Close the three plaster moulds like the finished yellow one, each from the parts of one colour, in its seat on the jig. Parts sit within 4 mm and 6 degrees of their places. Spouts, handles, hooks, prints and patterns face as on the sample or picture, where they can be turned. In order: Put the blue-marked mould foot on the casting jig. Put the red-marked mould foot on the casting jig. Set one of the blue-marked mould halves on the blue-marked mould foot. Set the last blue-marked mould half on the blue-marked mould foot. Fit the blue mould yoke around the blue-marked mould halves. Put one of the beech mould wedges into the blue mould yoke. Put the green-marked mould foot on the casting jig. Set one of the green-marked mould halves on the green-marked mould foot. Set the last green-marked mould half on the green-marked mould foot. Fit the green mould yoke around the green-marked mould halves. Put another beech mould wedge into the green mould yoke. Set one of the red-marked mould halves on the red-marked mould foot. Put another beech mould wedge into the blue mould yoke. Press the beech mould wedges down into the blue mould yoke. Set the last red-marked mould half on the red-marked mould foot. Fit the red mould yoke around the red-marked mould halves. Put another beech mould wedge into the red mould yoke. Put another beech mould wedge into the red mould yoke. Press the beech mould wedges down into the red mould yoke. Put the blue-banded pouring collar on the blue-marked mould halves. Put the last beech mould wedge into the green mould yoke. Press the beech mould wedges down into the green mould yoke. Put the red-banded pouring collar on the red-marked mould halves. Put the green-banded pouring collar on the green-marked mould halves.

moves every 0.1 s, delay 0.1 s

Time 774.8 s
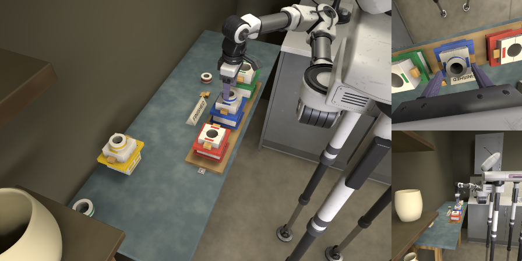C548 R531672451500600500461500408068e609630494

R497496507500500500472
R492491516500500501500
R486493529501500503500
R481497540502500504500e503506501
R477503547503500505500e502509502
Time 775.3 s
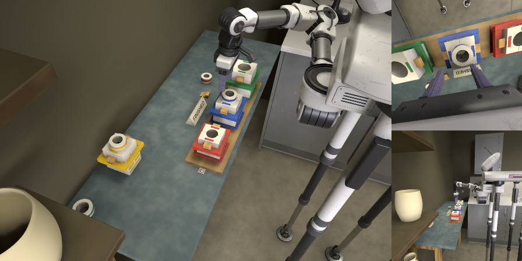C548 R527670461497600501461499408056e609631495

R476510549504500507500e501513502
R478523545504500507500
R482536537503499507500
R487546524502499506500
R493550512502500504500
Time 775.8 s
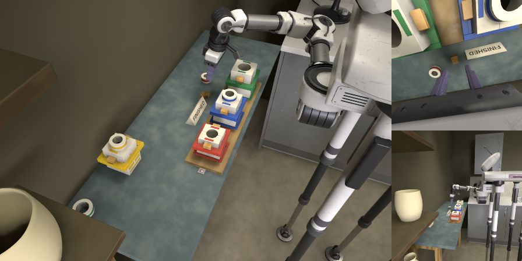C548 R515682483486599505462499407040e610641496

R497542504
R499530501
R500515500
R500505499
hold
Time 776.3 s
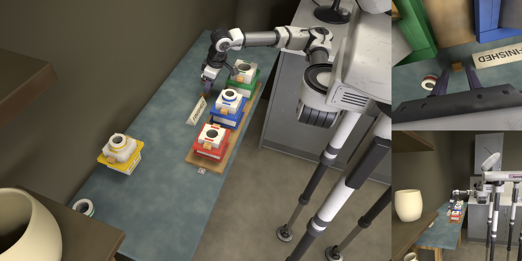C548 R514698485484598507462500408040e612651496

hold
R500509501500499500500
R499519501500498500500
R499521500
R499518500
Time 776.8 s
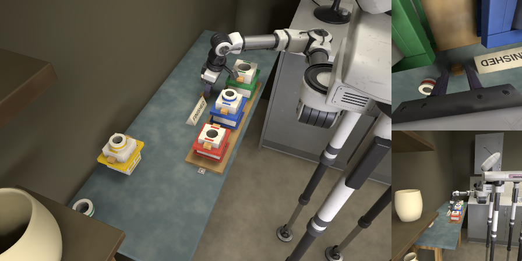C548 R514703486484599506463500407040e612653496

R500511500
hold
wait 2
R500500500500500500460
hold
hold
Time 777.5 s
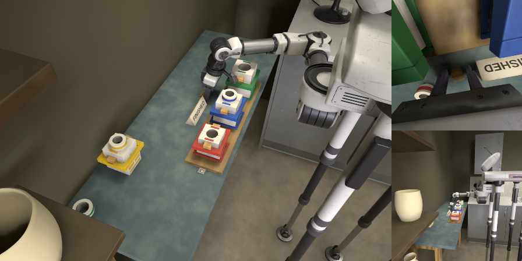C548 R514707486484598506463500407040e612655496

hold
hold
hold
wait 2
R500489500
R500476500
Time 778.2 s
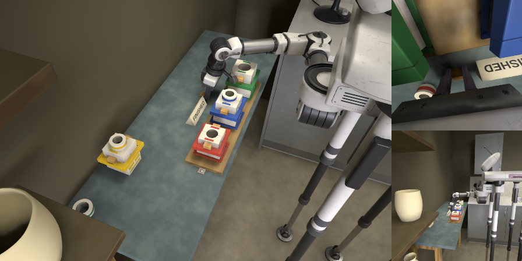C548 R514707486484599506463500407025e612655496

R501462500499501500500
R501452500495504501500
R503448500486511503500
R506450500477518504500
R509455501472522503500
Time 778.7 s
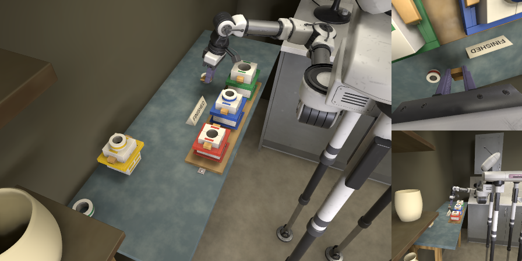C548 R515683485481598494453486413025e613647496

R511459503471523502500
R515463505470522500500
R520466508469521498500
R524471511468520495500
R527475513468518493500
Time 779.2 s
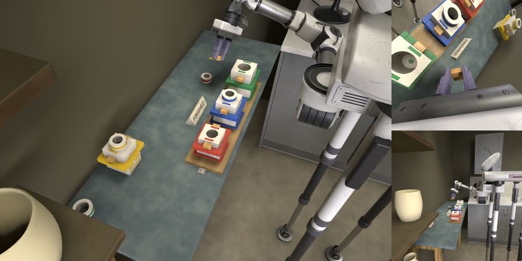C548 R522664487470585457427451452025e620649494

R530480514468516492500
R532484516468515491500
R533489517467513489500
R533495517467511487500
R533503518467509486500e510514494
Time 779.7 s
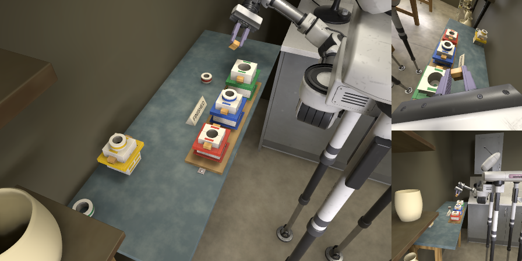C548 R540653496463549421412456514025e628655490

R532513517468507486500e510517493
R525531514475504489500e508521493
R517545509484502493500
R508542505492501496500
R502532501
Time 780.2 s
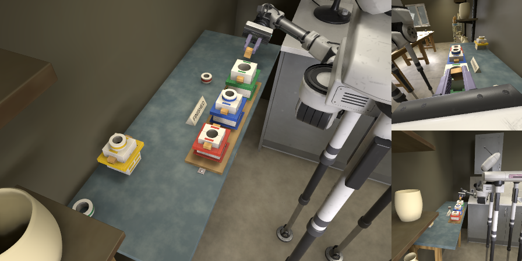C548 R554668504461517410408486537025e632666487

R500517499
R500506500
hold
hold
R499505495
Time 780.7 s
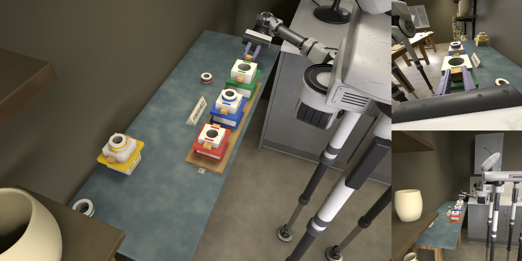C548 R554674504461517409408487537025e632671486

R498510491
R500509493
R502506497499501499500
R501505499498501495500
R499504500497500491500e499491503
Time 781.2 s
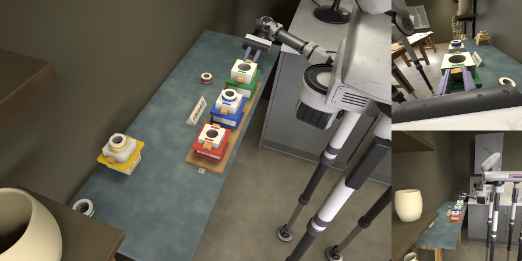C548 R554678501461517410408489538025e634674484

R497505500497500492500
R497507500498500494500
R497510499
R498511498
R498510498
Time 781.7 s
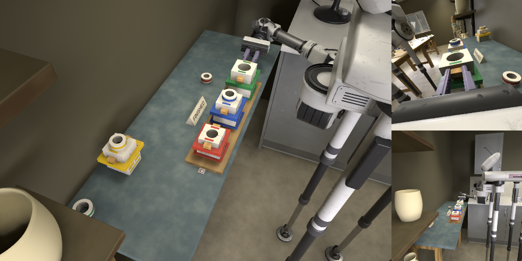C548 R553679502462517409408499538025e633671486

hold
hold
hold
R498506498501500499515
hold
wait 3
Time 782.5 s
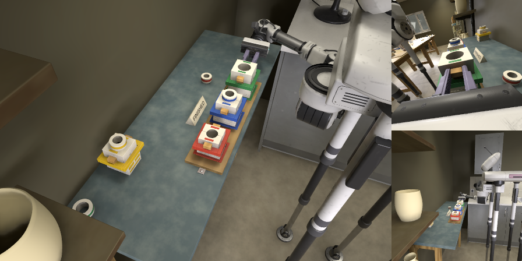C548 R553681501463517409407500538033e632672485

hold
hold
hold
R501489503500500500540
R503478506502499501540
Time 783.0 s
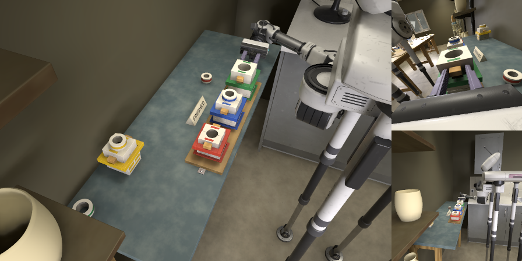C548 R553682501463517409407500538040e632673485

R503474506511497505540
R502476504522495510540e502477504
R500483501529492513530e507468501
R499489498533489514500e510460499
R498493495534486514500e512456496
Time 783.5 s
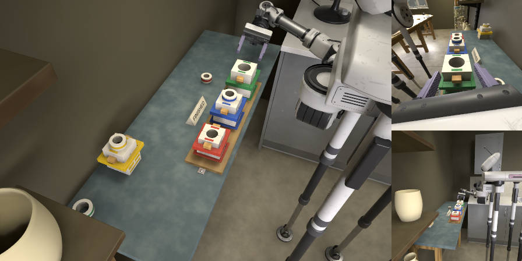C548 R554670503466538414406478528080e633661487

R498496493533484513500e511458494
R497498492532481511500e508469494
R497500492531479509500
R497500492530478507500
R497501492530476505500
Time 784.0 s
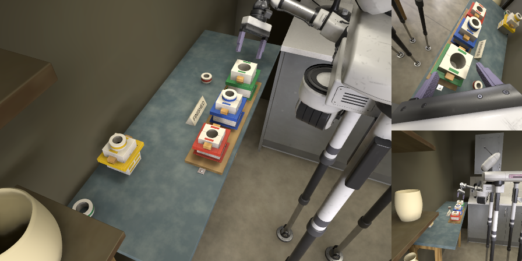C548 R552668500477577441414455475088e638643484

R497501492529474502500
R496501491527473500500e498484499
R496502491526473498500
R497504491524474496500
R496508490518480496500
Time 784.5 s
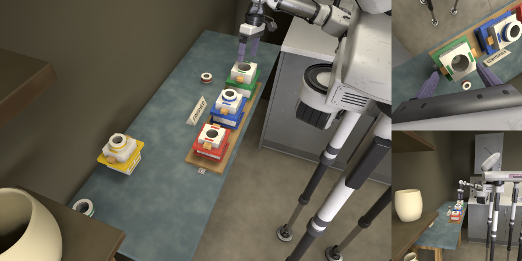C548 R550669495493598482443481420088e638636484

R495512489511487497500
R497509493505494498500
hold
hold
R500505500
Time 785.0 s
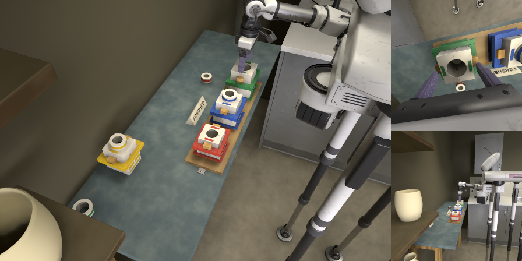C548 R549673491500600501462501408088e636635484

R500511500
R500513501
R500511501
R500510500
R500509499
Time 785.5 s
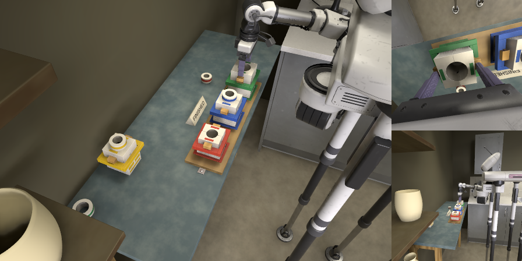C548 R549677491500600500462500408088e637637485

R500508500
R500511500
R500514500
R499517500
R499517500
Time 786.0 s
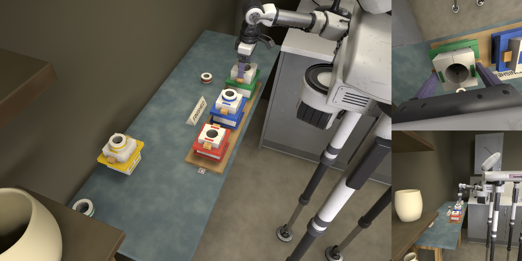C548 R549679491499600501462501408089e637638485

hold
hold
hold
R499516500
R499519500
R499521500
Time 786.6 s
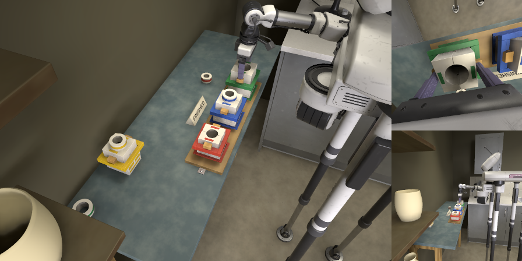C548 R549680491500600501462501408089e637639485

R500521500
hold
hold
R499506500
R499493500
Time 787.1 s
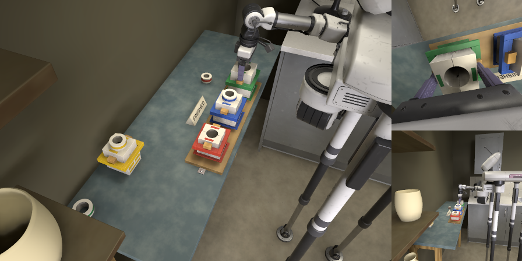C548 R549682491499600501462501408089e637640485

R496473502499501500500
R491457505500504500500
R475469514500515500500e473472509
R459491523499527500500e461477514
R453506526500534500500
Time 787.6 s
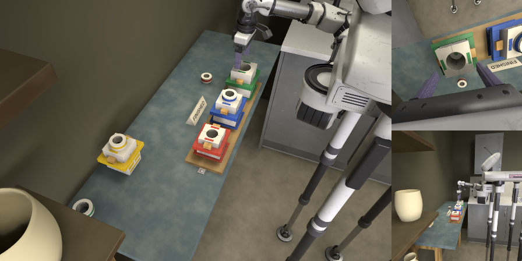C548 R543669494500600500452500412088e631631487

R455514525500537500500
R459520523500538500500
R462527521500538500500
R467537518501534501500
R474545514501528501500
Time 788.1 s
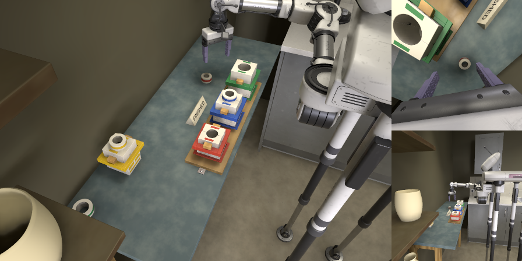C548 R520677507501600499408500461088e608627494

R486542508501517501500
R495533503
R499519500500501500500
hold
hold
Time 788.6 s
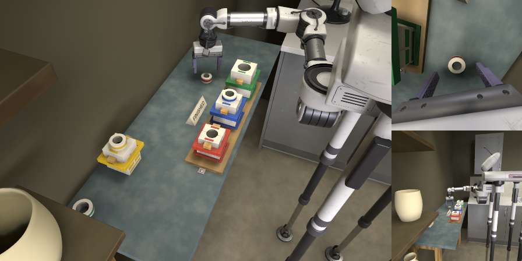C548 R513695511500600500401500488088e602635496

hold
R501511500500500501474
R501521500
R500523501
R499520500
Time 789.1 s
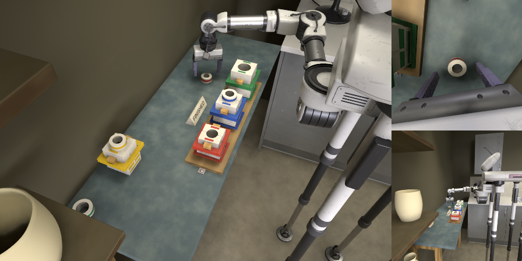C548 R513700511500600500401500488088e602637497

R500512500
hold
hold
hold
hold
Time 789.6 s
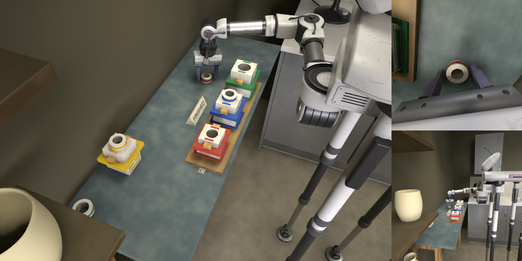C548 R513705511500600500401500488062e602640497

hold
R500500500500500500460
R500500500500500500460
R500501500500500500460
hold
R500500500500500500460
R500500500500500500490
R500500500500500500490
R500500500500500500490
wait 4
R500489500
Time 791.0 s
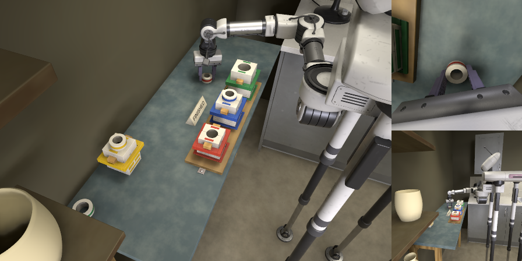C548 R513705511500600500401500488045e602640497

R500476499
R500463493
R500455485
R500456471
R500462458
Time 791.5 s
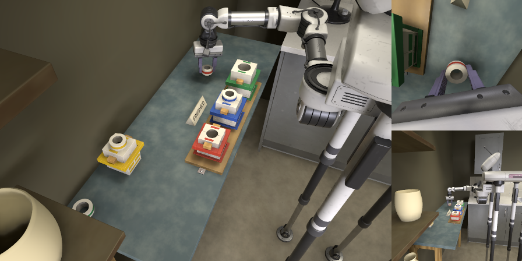C548 R513691508499600500401499488045e603632496

R500472448
R501480444500499499500
R501485441
R501488440
R501491439e488492499
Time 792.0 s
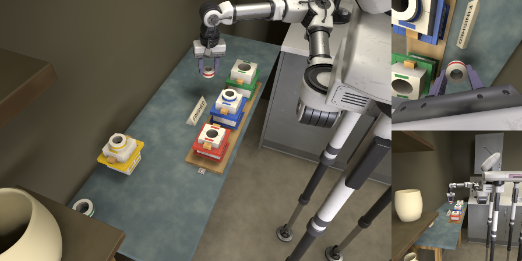C548 R513676480500600501401500487045e603622493

R500491439e481502503
R500491440499499500500
R500492439e473493500
R501493439e464500501
R501496439e460499499
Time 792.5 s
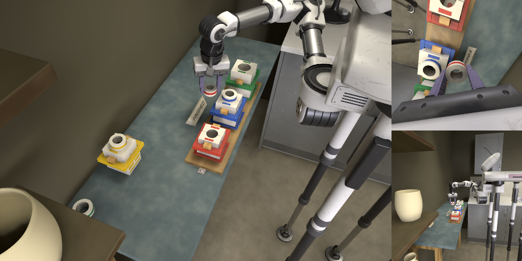C548 R514671447500600501401500486045e592618492

R500502441e454504498
R500509445499500500500e452505495
R500517460
R500520478
R501513491
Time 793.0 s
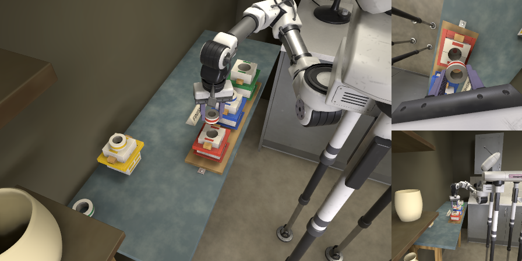C548 R514674418500600501401500486045e569619490

hold
hold
R500500501
hold
hold
R500506496499499500500
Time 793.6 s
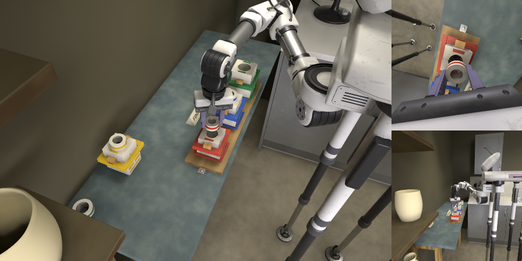C548 R514677416499600500401499486045e567620490

R501512493
R501512494
R500509497500499500500
R501508498
R501507499
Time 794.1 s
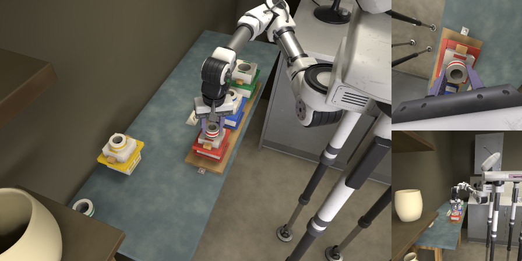C548 R515682414500600499401500484045e565621490

R500504500
hold
hold
R500502500500500500517
hold
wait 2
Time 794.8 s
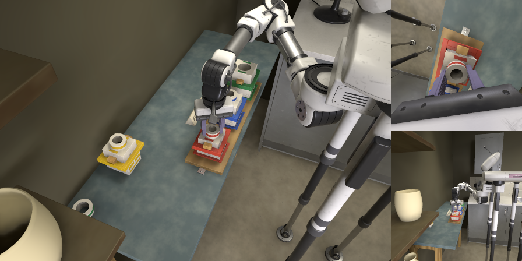C548 R515684414500600500401500484050e564622490

hold
hold
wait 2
R500489500500500500512
R498478500
R490469495500499500500
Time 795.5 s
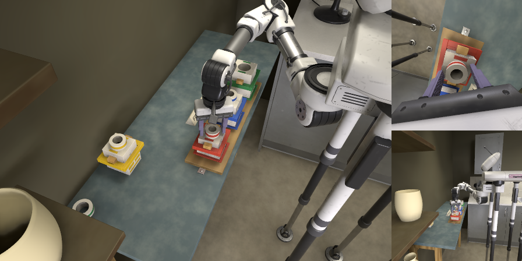C548 R515682414500600499401500484062e564621490

R480467488500497501500e477496490
R466478479501494501500e456505484
R455494473501490502500e447506477
R450506470502486503500
R450512469502483503500
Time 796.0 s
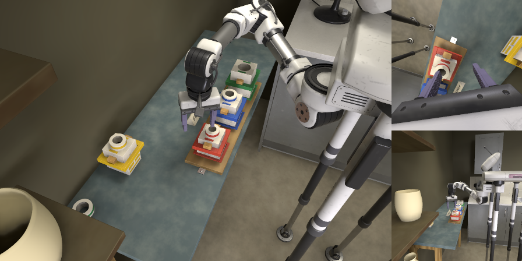C548 R501670405498600500403498475074e549620482

R450514470502481504500
R449516470503481504500
R449517470503482504500
R450517470503482504500
R450516470503481504500
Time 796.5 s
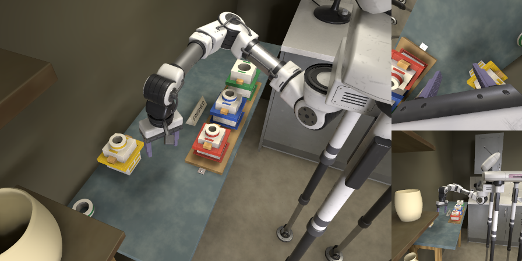C548 R474677389493600503417496445074e525624464

R450516470504481504500
R449517471504482504500
R449517471504482503500
R449517470504482503500
R449516470504482504500
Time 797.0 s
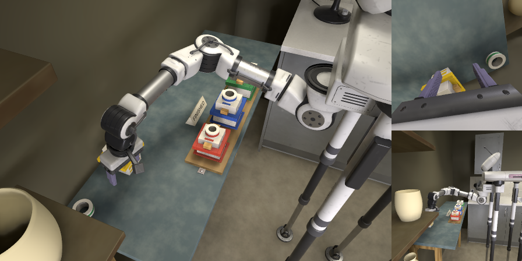C548 R447686372486599506440497420074e509631441

R450516471504485503500
R453516472503490502500
R461513477502494502500
R472509484501497502500
R485505493
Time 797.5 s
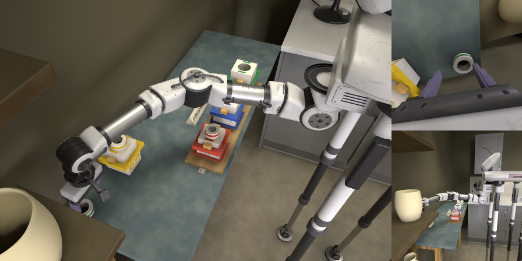C548 R424693358483598508460500409074e501638412

hold
hold
hold
R501510500
R501520500
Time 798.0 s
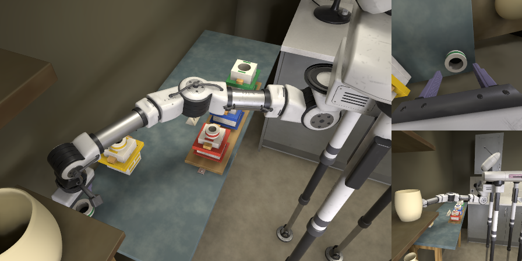C548 R419695355481598508461500408074e501640406

R501524500
R501520500
R500512500
R500504500
hold
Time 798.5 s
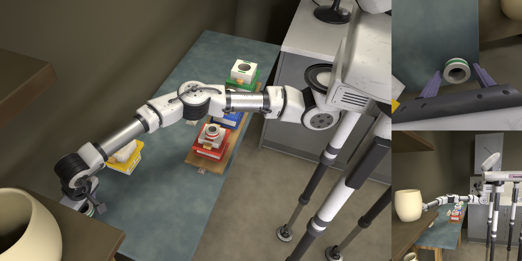C548 R419705355481598508461500408074e500644408

hold
R500500500500500500460
R500500500500500500460
R500500500500500500460
hold
R500500500500500500460
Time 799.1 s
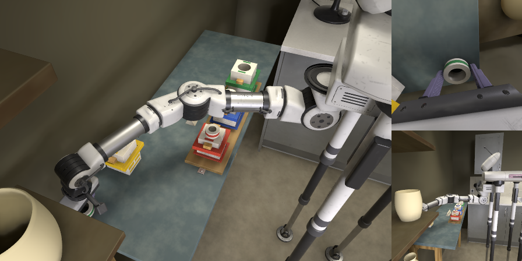C548 R419705355481598508461500408057e500644408

R500500500500500500490
R500500500500500500490
R500500500500500500490
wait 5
R500489500
R500476500
R502461502
R505451505500502500500
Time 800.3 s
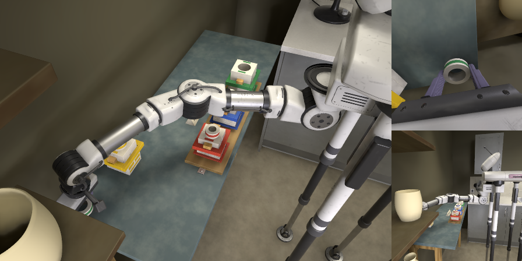C548 R419700355481598508461500408056e500642407

R513448514499505500500
R522452524499508499500
R531462533498512498500
R538473539497516498500
R541484543497519498500
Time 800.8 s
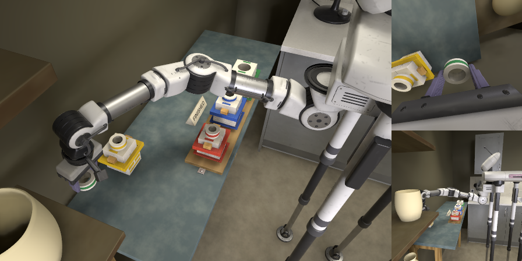C548 R428675365482598509450499413056e504628421

R543491545497522497500
R544495546497523497500
R545497546498523497500
R544498545498523497500
R544498545498523497500
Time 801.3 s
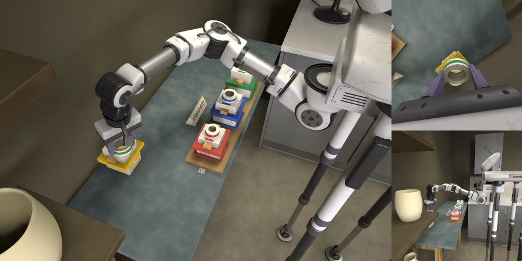C548 R451669389488599510421497439056e517621451

R544498546499524497500
R544498546499524497500
R544498545499523497500e543497537
R544498545499523498500e546498534
R544498545500524498500
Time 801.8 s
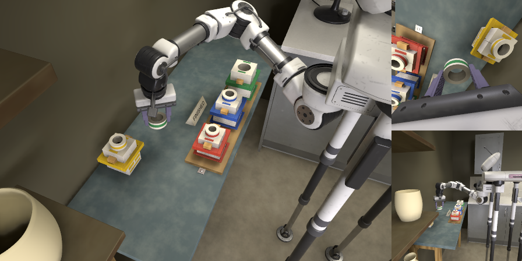C548 R475668414496599511402499478056e538617473

R544497546501524498500
R544497545501523497500
R544497545501523498500
R544498546501523498500
R544497546501523498500
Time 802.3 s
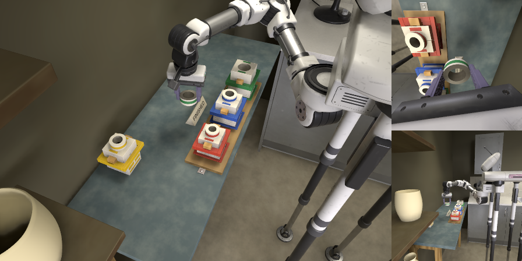C548 R498666438504599512402501521056e566615487

R543497545502524498500
R543497545503523498500
R543498545503522498500
R543497545503521499500
R543497545503518499500
